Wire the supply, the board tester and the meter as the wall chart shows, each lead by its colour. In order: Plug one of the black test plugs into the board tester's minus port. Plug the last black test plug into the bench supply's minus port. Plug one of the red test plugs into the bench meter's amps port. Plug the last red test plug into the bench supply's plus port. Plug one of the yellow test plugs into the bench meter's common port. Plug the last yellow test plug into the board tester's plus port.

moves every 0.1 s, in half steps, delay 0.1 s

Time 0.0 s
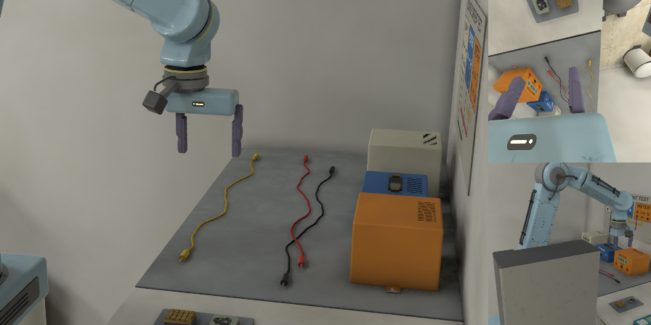C517 R477585543501600500402501520072e401508558

hold
B502500495
B508500482
B516500465
B524500450
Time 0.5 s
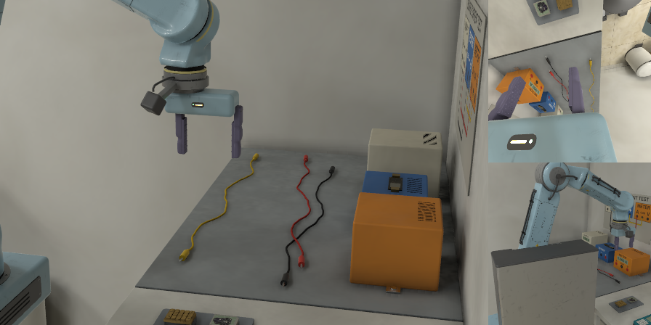C517 R477585542501600500403501524072e401508558

B529501439
B531503434
B530505435
B527506441
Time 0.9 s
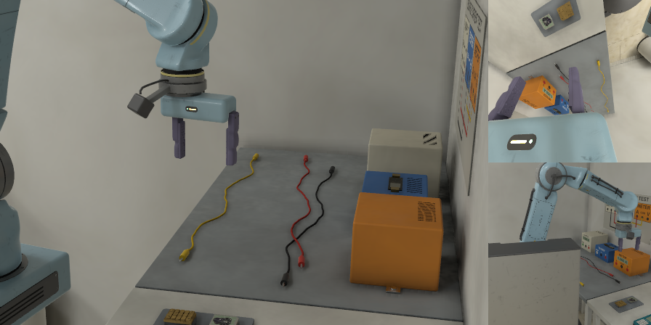C517 R476585535500600500409500541072e405508565

B521505453
B513503467
B504501485
hold
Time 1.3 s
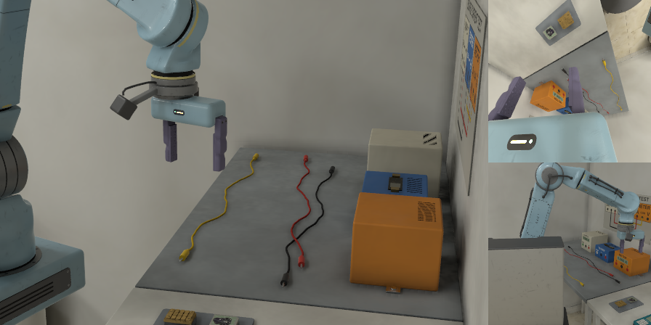C517 R474585531500600500415501553072e407508570

hold
hold
hold
R514518515497498503494
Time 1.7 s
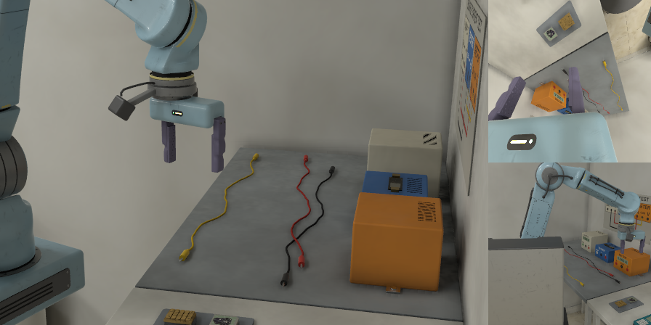C517 R473585530500600500415501553072e407508570

R531540533492496504488
R547558549487490506500
R552566554484486510494
R556572560484484510500
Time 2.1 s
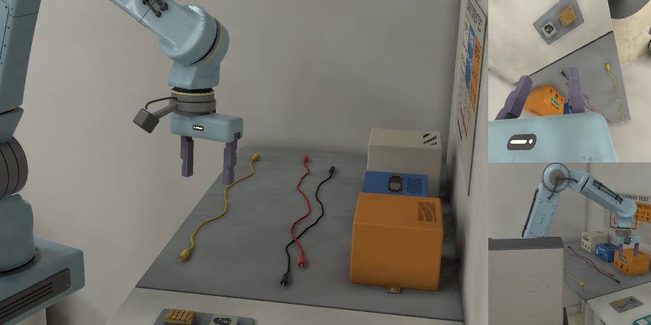C517 R481595538496600493412500548058e412509569

R558572561485484508494
R558572561481484507500
R559572559476484509494
R558572561469484511500
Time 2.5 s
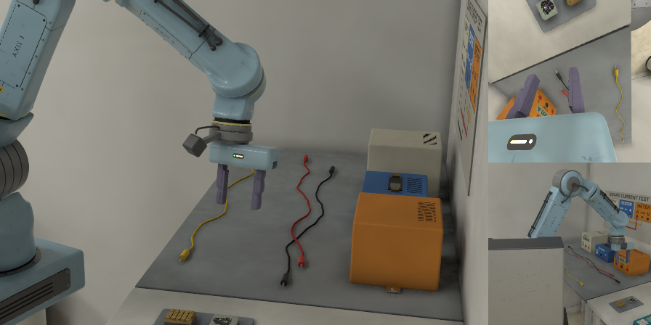C517 R493610552491597479407500537046e428515570

R557570558465486512494
R555570558458484512500
R556568556456484513494
R552564554458486512500
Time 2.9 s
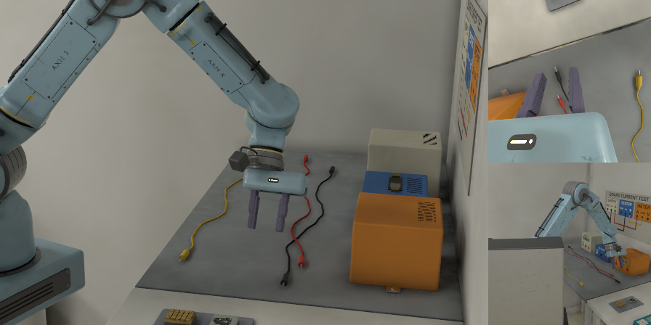C517 R506626564487586452404500526034e449526582

R549560551463488509494e572580576
R539550542473490504500e553566557
R528538530485494501500
R516520516494496500500
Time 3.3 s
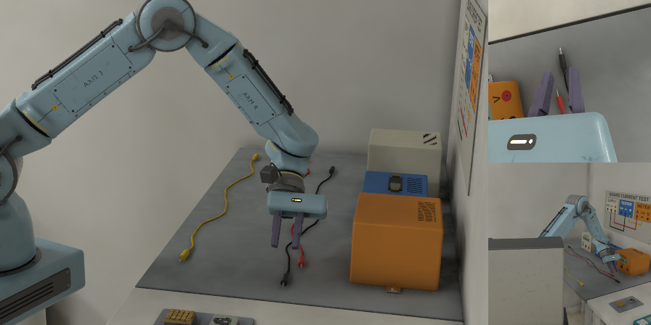C517 R515638575487572432402500519025e464542598

hold
hold
hold
R498516487
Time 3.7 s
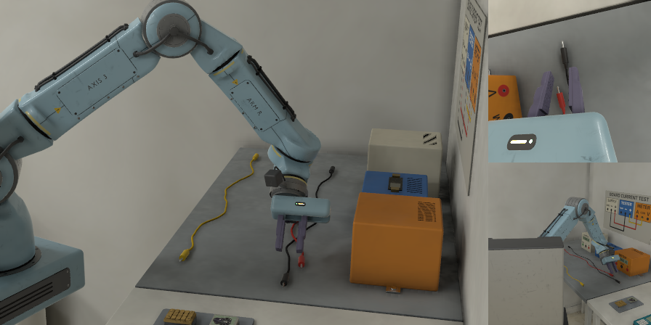C517 R517640576488571430402500517025e467546600

R498532472
R499540464
R496536467500502500500
R496528473
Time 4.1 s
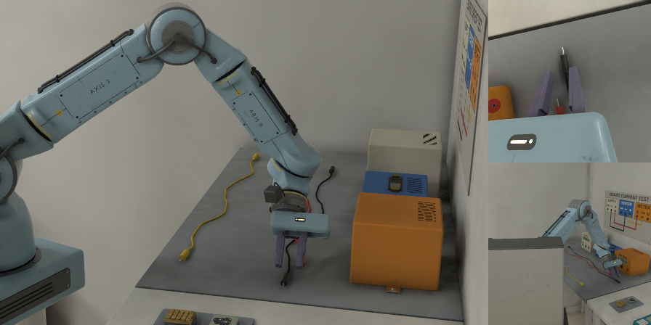C517 R516646570487571430402500518025e469548598

R497518482
R499508491
hold
hold
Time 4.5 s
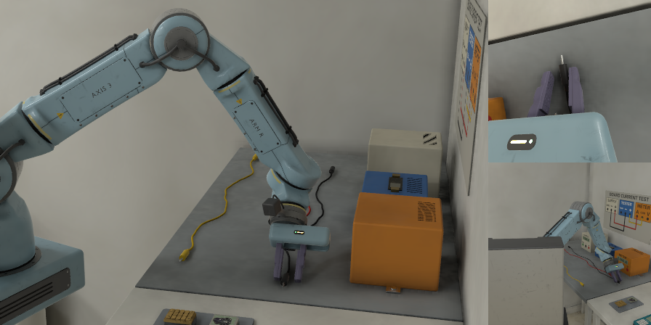C517 R516650567487571430402500518025e471551596

R499500502500500500476
hold
hold
hold
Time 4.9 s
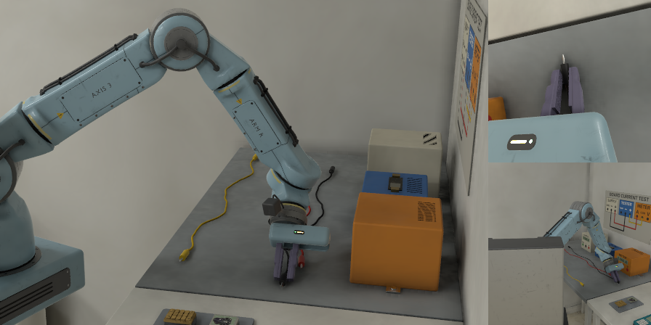C517 R516650567487571430402500518011e471551596

hold
hold
hold
hold
R488474486500494500500
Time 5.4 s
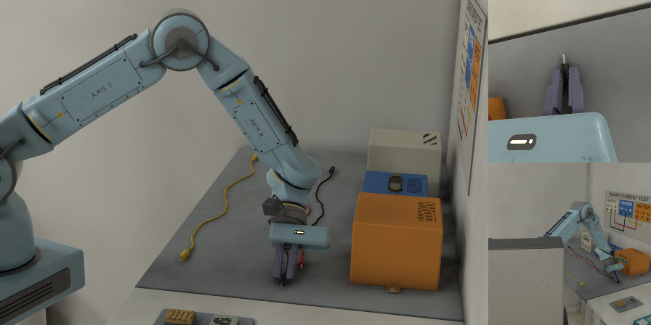C517 R516650567487571430402500518010e471551596

R472448468500486500500
R449444442502476501500
R435460427502470501500e441428460
R435468427500470500500e441436462
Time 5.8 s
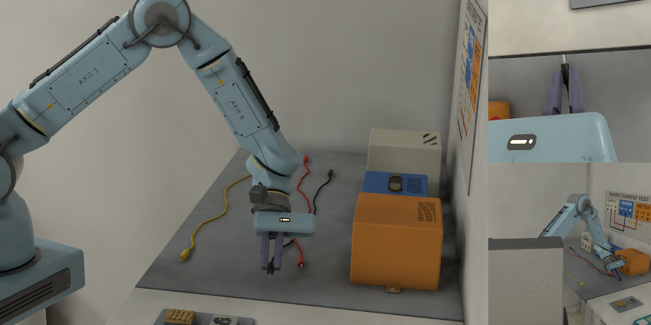C517 R508640558496571430400500505010e463540593

R448468441500474500500
R470460469500476500500
R492452499500480500500
R518462542499476502500
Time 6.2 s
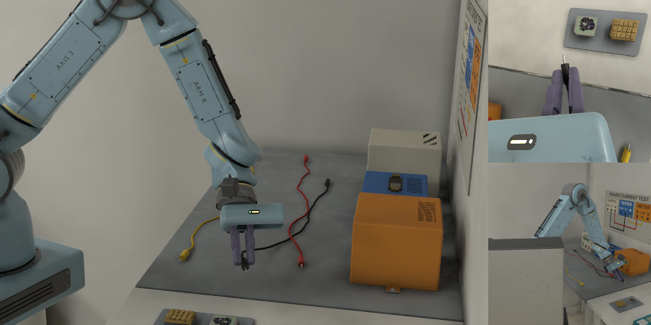C517 R499632548510571430401500485010e451528587

R537478575499470502500
R548492598500466500500
R551502609501464498500
R552506611500462500500e509510537
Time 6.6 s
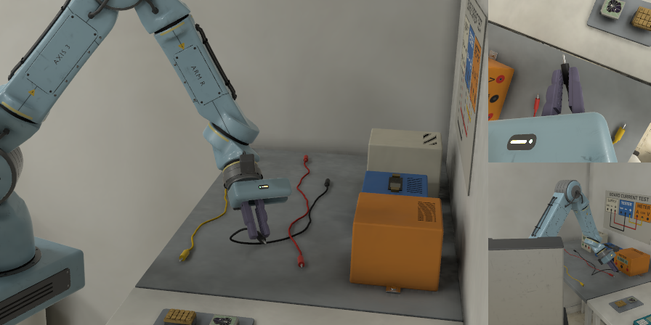C517 R507628565526571434407499463010e447525593

R555506616500460500500e510512533
R554506612501460498500
R554506612500460500500
R554506614500462500500
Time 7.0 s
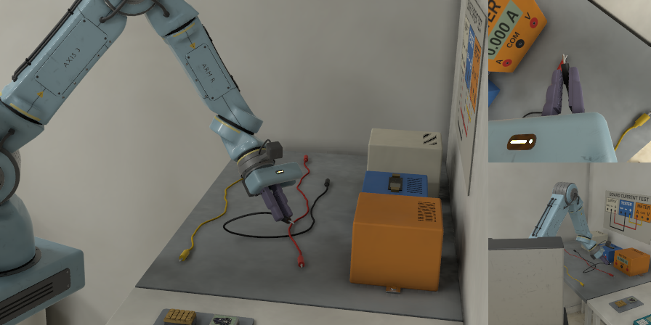C517 R518629590544571445422500437010e449528601

R555506616502462501500
R554506614503460499500
R556506615501460498500e521526526
R556508613500460500500
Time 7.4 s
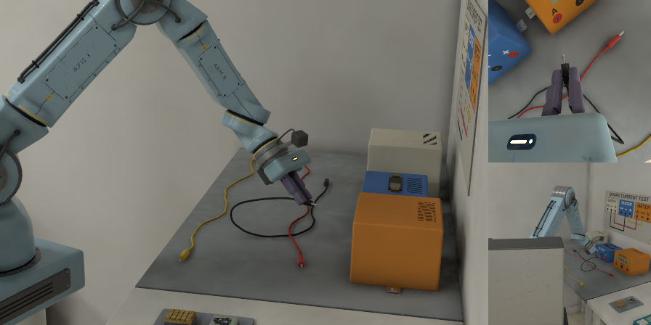C517 R530631615558571460444500417010e452533609

R557512609500460500500
R562524594500462500500
R568538570502468501500
R562546537503476499500
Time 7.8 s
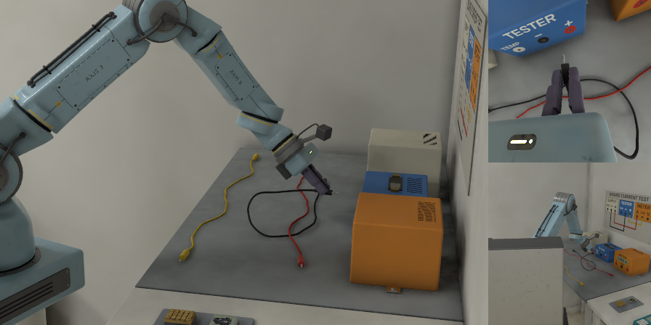C517 R543635638567571478469499405010e458541615

R548544513501482498500
R527526500
hold
R501500498
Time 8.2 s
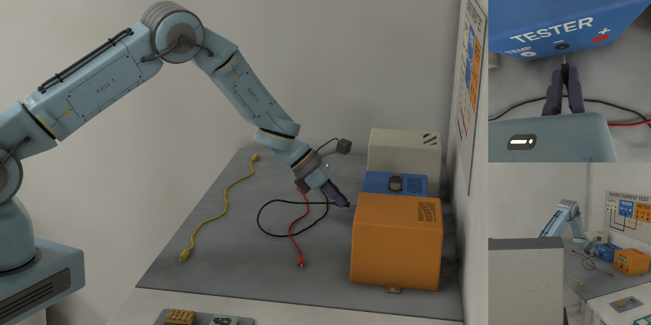C517 R552642641569571485480500402010e465550616

hold
hold
hold
hold
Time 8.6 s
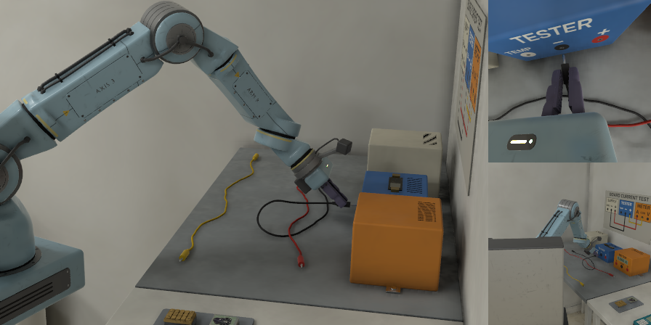C517 R552642641569571485479500402010e466550616

hold
hold
hold
hold
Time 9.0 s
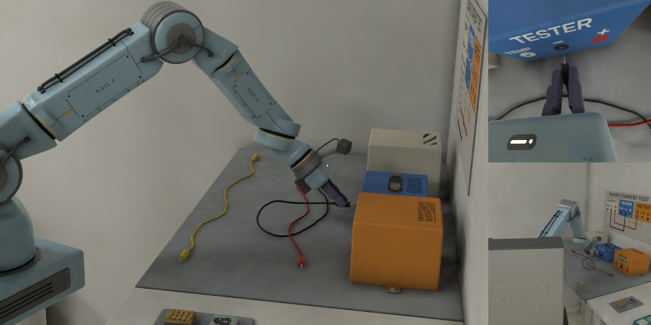C517 R552642641569571485479500402010e466550616

hold
hold
hold
hold
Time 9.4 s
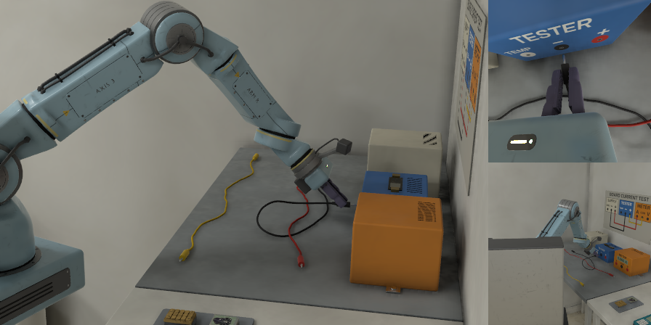C517 R552642641569571485479500402010e466550616

hold
R504500501
R508502501
R511502499
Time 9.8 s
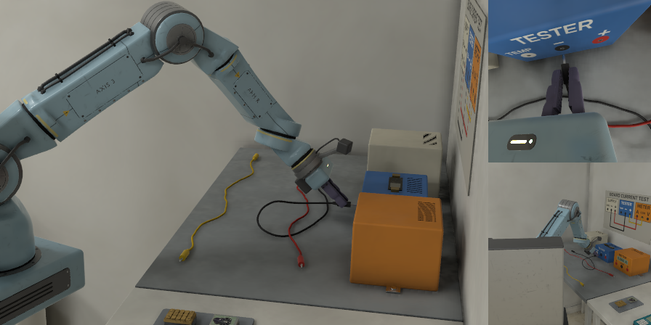C517 R552642641569571485479500402010e466551616

R513500498
R511500497
R511500497
R511500497
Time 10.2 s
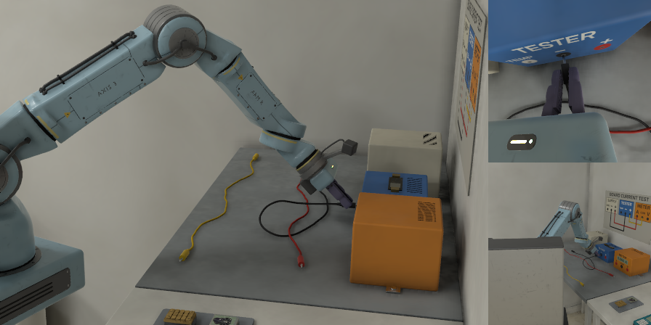C517 R555642640569571485479500402010e467552616

R513500498
R513500498
R516500497
R516500497
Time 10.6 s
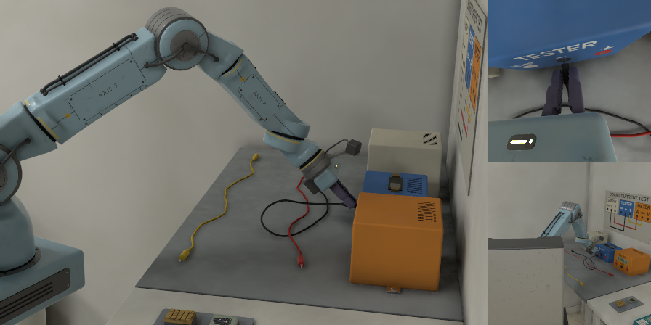C517 R556642640569571485479500402010e468553615

R518500495
R521500494
R519500493
R514500496501500498500
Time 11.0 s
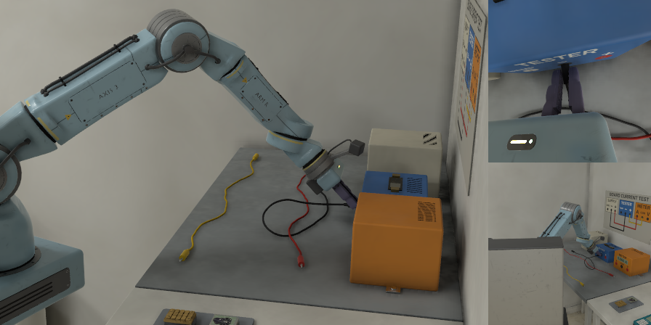C517 R558642640568572485480500402010e469554615

R509500497
R504500499e502502494
R500500500
R497500501
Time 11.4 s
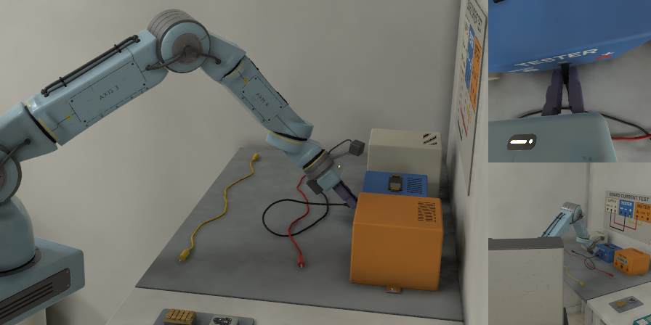C517 R558642640569571486480500402010e469554614

hold
hold
R498500499500500500514
hold
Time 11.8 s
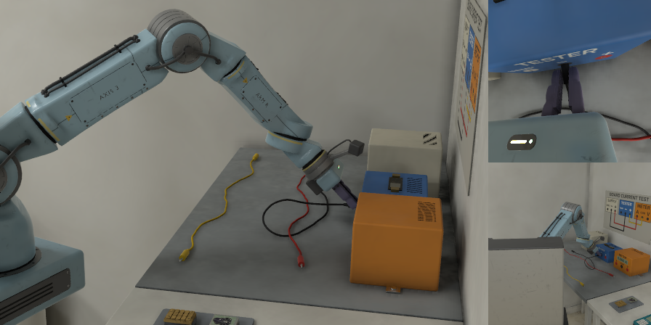C517 R558642640569571486479500402010e469554614

hold
R499500502
R493492502500496500500
R480474504500488500500
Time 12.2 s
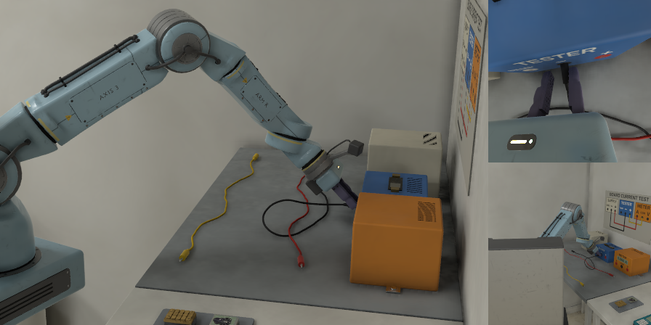C517 R557642640569571486480500402024e469554614

R472458510500476500500
R470454520500462500500
R474462529500452500500
R478470543502448501500
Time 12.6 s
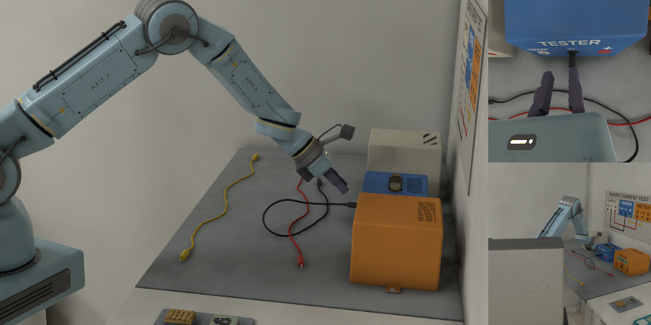C517 R552633643571571501502500400024e464545610

R483480551502448501500
R490488558500448500500
R493492561500448500500
R497498562500448500500
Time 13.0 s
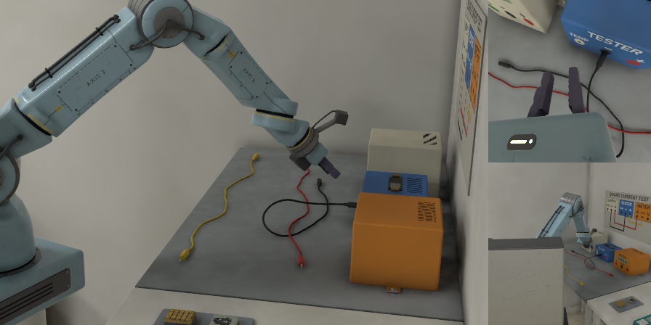C517 R548629655565571528540500409024e462541606

R501500561502448501500
R501502563502448501500e509524538
R500502565500446500500e515532532
R498504565500448500500
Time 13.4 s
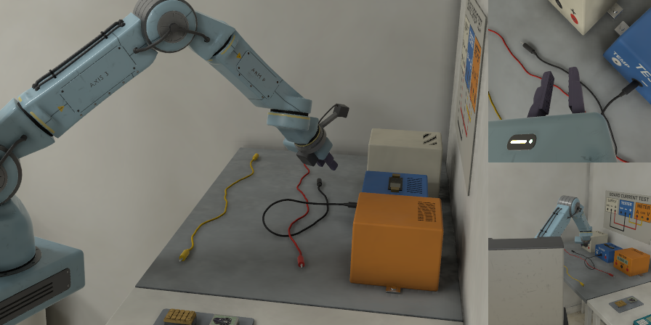C517 R548629668549571552573500431024e463545612

R499510561500448500500
R499514561502446501500
R500520559502448501500
R500526552500452500500
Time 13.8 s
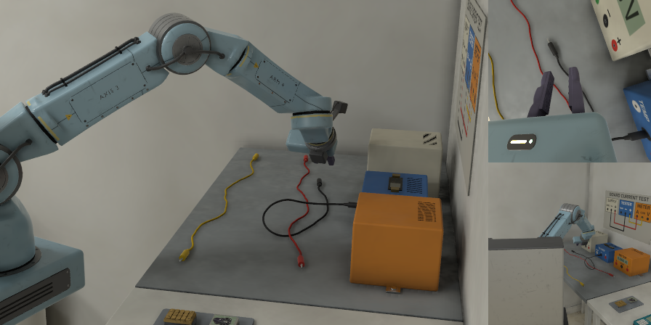C517 R548632682525571566594500465024e469556616

R499532544500458500500
R499536529500470500500
R501530515500484500500
R499516508502494501500
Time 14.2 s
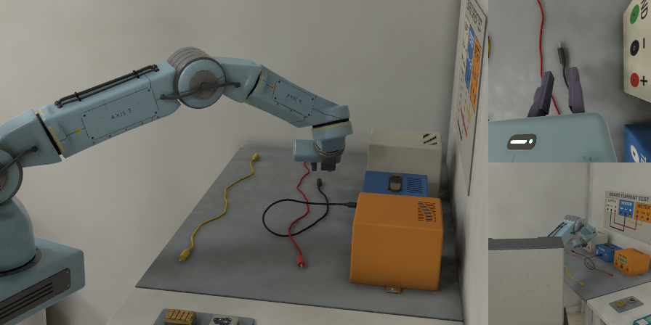C517 R548639690506571570600500491024e476572620

R499504502
hold
hold
R498514514
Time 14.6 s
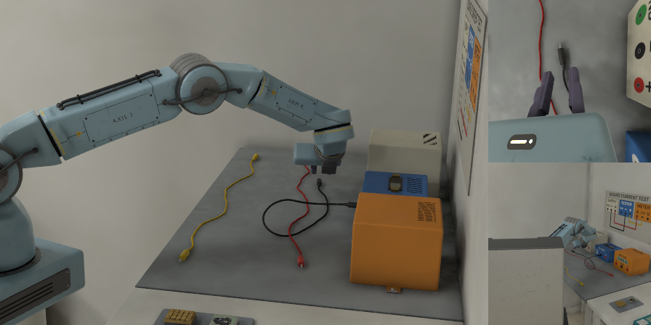C517 R548640690505570571600500493024e476575620

R493528527498500499500
R493538535498498499500
R496534532
R498526525
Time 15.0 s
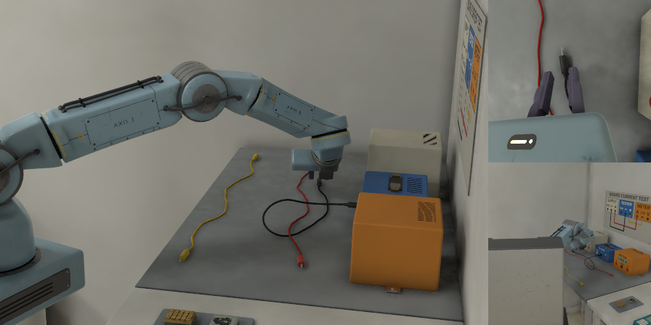C517 R546646696505571570600500494024e476579624

R501516517
R499508508
hold
hold
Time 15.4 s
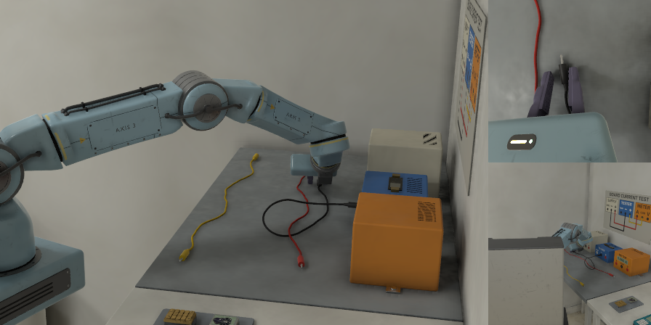C517 R546649699505571570600500494024e477584627

R500500500500500500476
hold
hold
hold
